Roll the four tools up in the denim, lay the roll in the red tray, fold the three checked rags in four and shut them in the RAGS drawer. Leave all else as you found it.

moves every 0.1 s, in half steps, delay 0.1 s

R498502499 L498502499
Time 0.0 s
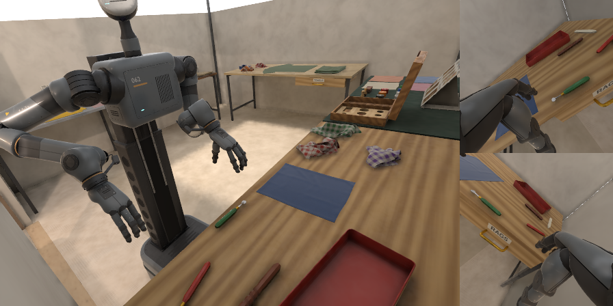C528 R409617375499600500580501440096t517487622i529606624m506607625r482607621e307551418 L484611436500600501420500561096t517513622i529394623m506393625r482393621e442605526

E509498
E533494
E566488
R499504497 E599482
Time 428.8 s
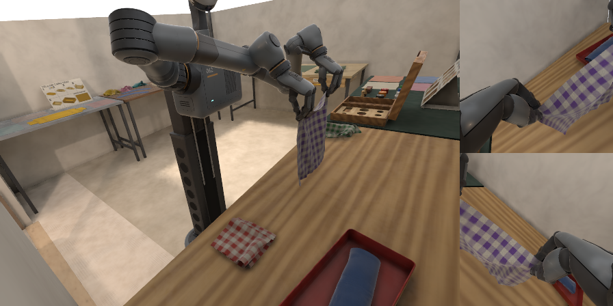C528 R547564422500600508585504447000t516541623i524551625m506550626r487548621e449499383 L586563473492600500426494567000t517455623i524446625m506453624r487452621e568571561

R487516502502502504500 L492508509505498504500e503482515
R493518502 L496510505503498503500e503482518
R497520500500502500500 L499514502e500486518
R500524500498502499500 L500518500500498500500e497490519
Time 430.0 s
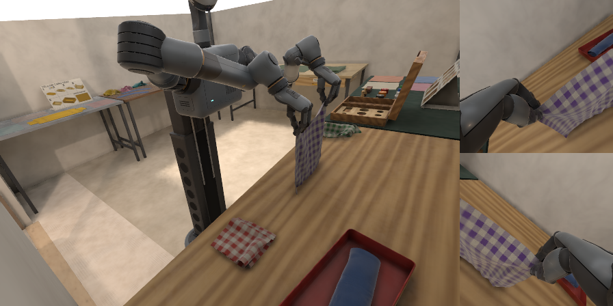C528 R547576421501600506582502443000t516541623i524551625m506550626r487548621e453504381 L587573474492600499423494564000t517455623i524446625m506453624r487452621e566568570

R531518476497502495500 L531516476495500493500e498518480
R531518476495502493500 L531520476495500493500
R529522478 L529522478495498493500
R527524481497500495500 L525524479495498493500
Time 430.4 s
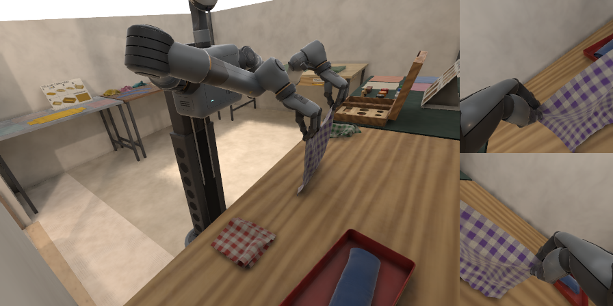C528 R553579416505600503582497442000t516541623i524551625m506550626r487548621e456507381 L593577469496600496423499564000t517455623i524446625m506453624r487452621e566570567

R527528481495500493500 L525528479495498493500
R527532481494502495500 L525530479495496493500
R527534481495502496500 L525534479495496493500
R528534479495502496500 L527536481495498493500
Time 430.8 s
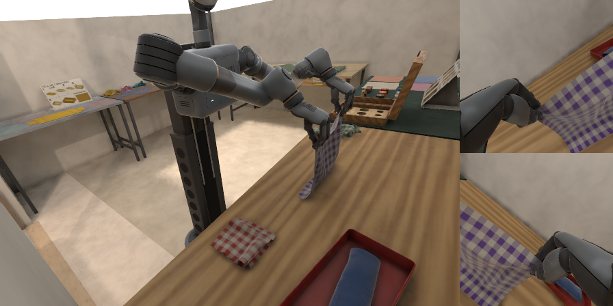C528 R559585412509600499581492442000t516541623i524551625m506550626r487548621e461511380 L599582464501600493422505562000t517455623i524446625m506453624r487452621e565572565

R527536478495502496500e520516501 L527536481496498492500
R527536481497500495500 L525536479496498492500
R527534481497500495500 L525534479495498493500
R527534478497502495500 L525534479495498493500
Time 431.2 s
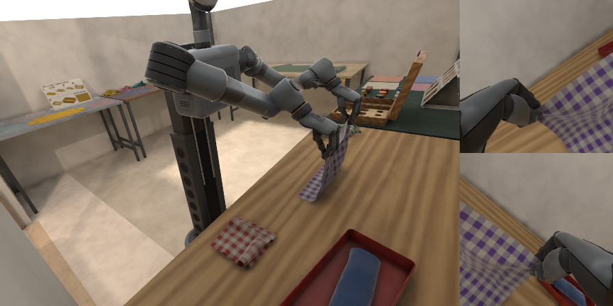C528 R565592407511599496580488442000t516541623i524551625m506550626r487548621e465516381 L605589460506599491421511561000t517455623i524446625m506454624r487452621e564575563

R527534478497502495500 L525534479495500493500
R528532479497502495500 L527532478495500496500
R527532481 L527532478495500496500
R527532481497500495500 L527532481497500495500
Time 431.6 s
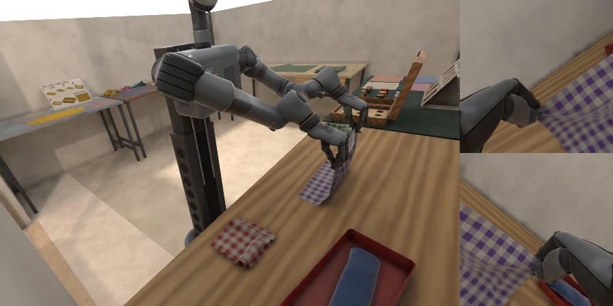C528 R570599403514599494580485441000t516541623i524551625m506550626r487548621e469521381 L610596456510599488421515560000t517455623i524446625m506454624r487452621e564577560

R527534481497500495500e519520505 L527532481497500495500
R527532478497502495500 L527532478495500496500
R527532478 L527532478495500496500
R527534481497500497500 L525534479497500495500
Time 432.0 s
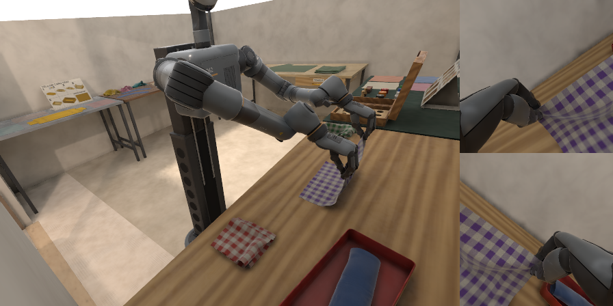C528 R577606398518598491579481441000t516541623i524551625m506550626r487548621e474526382 L617603450513598485422519559000t517455623i524446625m506454624r487452621e563579556

R528532479497500495500 L527532481497500495500
R525530479497502495500 L527530481
R521524484 L521524481497500497500
R515518489497500497500 L516518487
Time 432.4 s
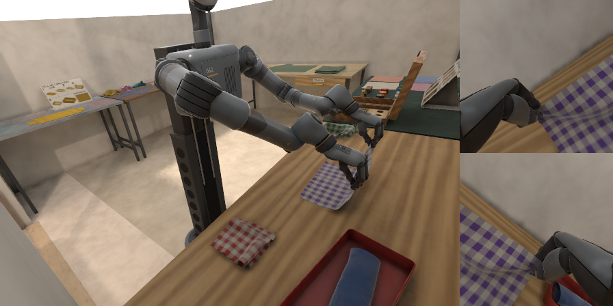C528 R583613393520597489578478441000t516541623i524551625m506550626r487548621e477533384 L623610446516597484423522559000t517455623i524446625m506454624r487452621e563581551

R508510494 L507510495
L501504498
hold
hold
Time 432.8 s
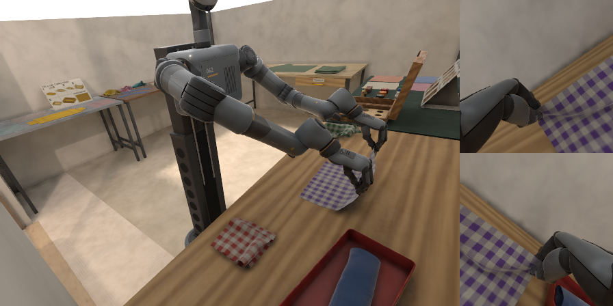C528 R586615391521597488577476441000t516541623i524551625m506550625r487548621e479535385 L625612444516597483423524559000t517455623i524446625m506454624r487452621e563582549

hold
R493506505500500497500e498498499 L492504506498500496500
R484508513497500495500 L484508513497500495500
R475510521495500493500 L476514522494500492500
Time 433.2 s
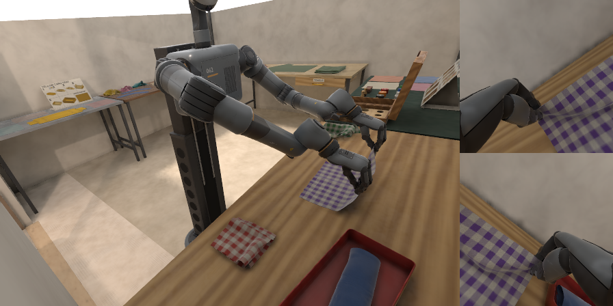C528 R585616392522597488577475442000t516541623i524551625m506550625r487548621e479535385 L624612445518597482423525559000t517455623i524446625m506454624r487452621e562582550

R468514525494502492500 L470518527492500491500
R468518525492502491500 L467522527492500491500e466516540
R470520527492500491500 L468524525494500492500
R470524527494500492500 L470528527494500492500
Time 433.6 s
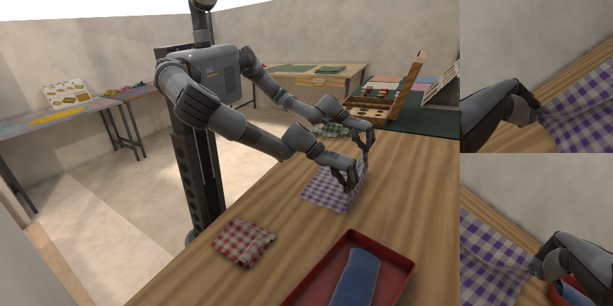C528 R579618397528594482575467443000t516541623i524550625m506550625r487548621e475538384 L618616450524594477425533557000t517455623i524446625m506454624r487452621e556586558

R470526527495500493500e494518500 L471528525494498492500
R470526527495500493500 L471530525495498493500
R471528528495500493500 L471530525495500493500
R472530526495500493500 L474532525495500493500
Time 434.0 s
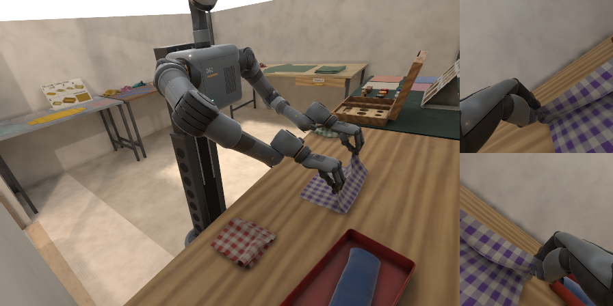C528 R572623403533592479573461444000t516541623i524550625m506549625r487548621e473543384 L612622456529592473427539555000t517455623i524446625m506454624r487452621e547590564

R474528525495500493500 L475532523495500493500
R476528522497500495500 L476530522495500496500
R476528522497500495500e500518506 L476530519495500496500
R478526520 L479530519497500495500
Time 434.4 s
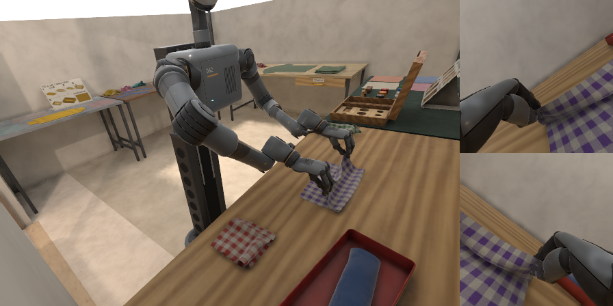C528 R567629408537590476571456446000t516541623i524550625m506549625r487548621e472549385 L607628460533590470428544554000t517455623i524446625m506454624r487452621e537593569

R480526520498500496500 L479530519497500495500
R482524519497500497500 L480528517
R480524517497500497500 L481526516497500497500e469506508
R483522514 L484522513
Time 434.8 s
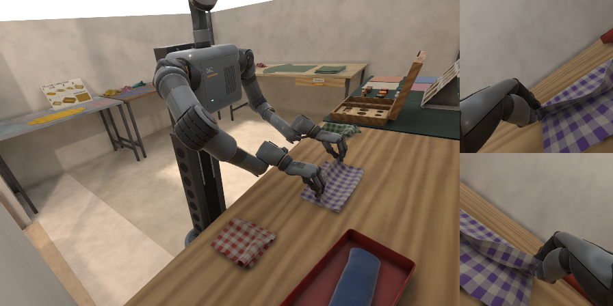C528 R563633412539588474570453447000t516541623i524550625m506549625r487548621e472553386 L603633464535588469430547553000t517455623i524446625m506454624r487452621e528595571

R485520511 L485522511
R487518510 L488518511
R489518509 L489516509502500501500
R492514506502500501500 L492512506
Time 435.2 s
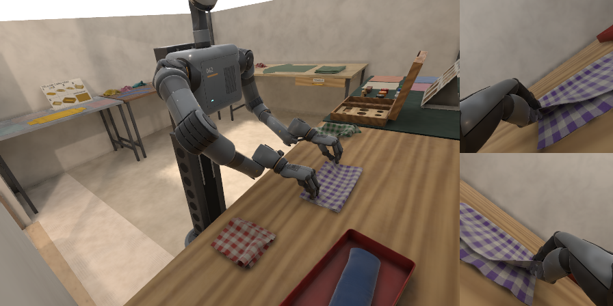C528 R559637415540588474570452447000t516541623i524550625m506549625r487548621e471557387 L599637467536588468430548553000t517455623i524446625m506454624r487452621e523596572

R495510503 L495508503502500501500
hold
L500502500
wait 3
R497502503 L493502505
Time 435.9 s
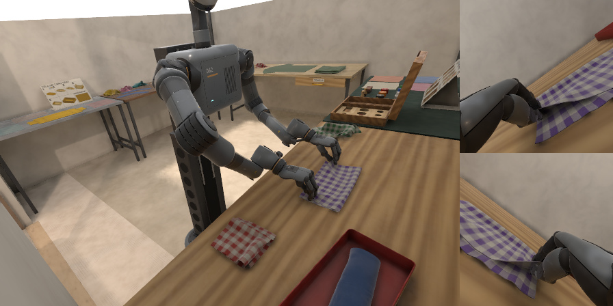C528 R558639416540588474570453447000t516541623i524550625m506549625r487548621e471558388 L598638467535588469430547554000t517455623i524446625m506454624r487452621e522596573

R493502505 L489502509
R489502507e501496498 L488502511
R490502505 L489502509
L492504506
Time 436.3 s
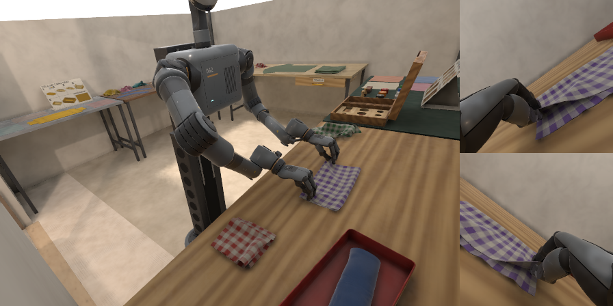C528 R557639417540588474570453447000t516541623i524550625m506549625r487548621e471558387 L597638469535588469430547554000t517455623i524446625m506454624r487452621e520596574

R499504502
L500502500
hold
R498502499502500501500m500492495
R497502500503500505500t503516493i499491496m500498497r500505500 L500502500503500503500t502486494i499510496m500499499r500495501
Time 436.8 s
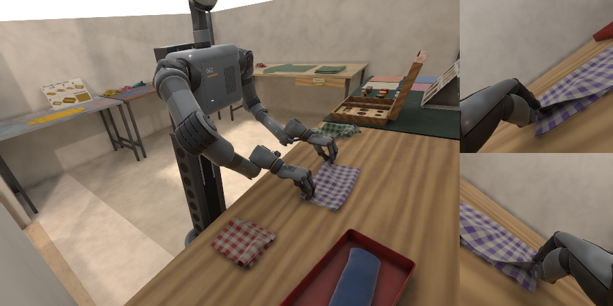C528 R557639417540588474570453447000t516541623i524550625m506549625r487548621e471558387 L596639470535588469430547554000t517455623i524446625m506454624r487452621e519596575

R499500502504500508500t502498499i501507500m500511500r499515501 L499500502506500508500t500505499i501494500m500490501r499485501
R497500503508500512500t501485501i502517501m500515500r498517500 L497500503511500512500t500519500i501486499m500480501r498482500
R496500505511500517500t501482501i502517500m500515500 L495502503514498514500t499522501i501486499m500482501r499487500
R497500503513500519500t500485501i501513500m500512500r499509499 L495502503514498517500t499519501m500484500r499491499
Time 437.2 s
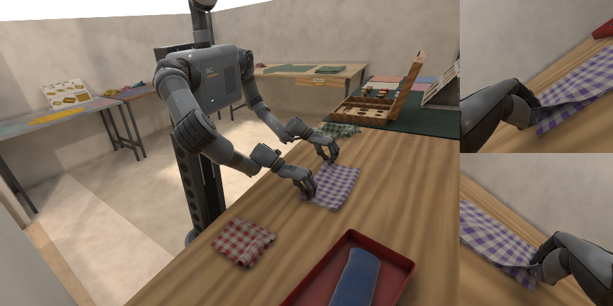C528 R556639417534591478573459445004t517538623i524557625m506558625r486560622e471556387 L595638470530591473427541555001t518460623i525440625m506444624r486440621e525594576

R496500505511500517500t500494500i501505499m500506500 L495502503514500517500t500507500i500496500m500493500
R495500503511502517500e505476494 L496500502516500516500t500501500
R495500503512500520500 L496502502517500517500i500501500r500499500
R497500503512500520500 L495502503516500519500m500501500
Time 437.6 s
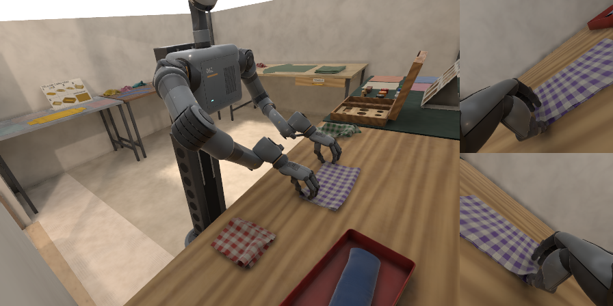C528 R555639419521597486577475441029t517524624i526569624m506569625r485569621e471552385 L594639471519597483423526558030t517476623i526430625m506430624r485431621e534590577

R497502503511500517500 L495502503514500517500
R497502503510500513500 L496500502512500513500e532488493
R497502503507500511500 L497500500509500508500
R499500502 L499500502505500504500
